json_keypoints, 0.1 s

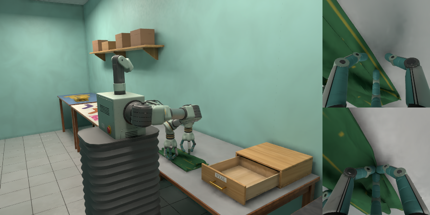R 409 95 14, 0 0 -100, -50 87 0, 0, tips 0 -9 143, 7 3 142, -7 3 142. L 582 118 22, 0 0 -100, 100 0 0, 47, tips 0 32 147, 27 -16 146, -27 -16 146. Base. Camera -449 -1204 691, 51 84 -20, 85 -52 -3
{"right": {"points": [408.8, 95.0, 133.8, 414.3, 86.2, 13.8, 404.1, 103.9, 13.8], "thumb": [0.0, -9.4, 142.9], "index": [7.2, 3.2, 141.9], "middle": [-6.6, 3.3, 141.7]}, "left": {"points": [582.4, 118.7, 142.2, 615.9, 118.4, 22.2, 548.6, 118.4, 22.3], "thumb": [0.0, 31.7, 146.9], "index": [27.4, -15.6, 146.2], "middle": [-27.3, -16.0, 146.2]}, "base": [0.0, 0.0, 0.000]}

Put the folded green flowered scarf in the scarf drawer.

{"right": {"points": [408.8, 95.0, 133.7, 420.6, 75.1, 13.7, 397.6, 115.2, 13.7], "thumb": [0.0, 14.2, 126.7], "index": [-21.8, -12.8, 115.8], "middle": [21.3, -12.7, 116.5]}, "left": {"points": [573.5, 113.6, 148.6, 606.9, 113.0, 28.5, 539.3, 113.4, 28.7], "thumb": [0.0, 32.0, 147.1], "index": [27.6, -15.6, 146.1], "middle": [-27.1, -16.0, 146.2]}}
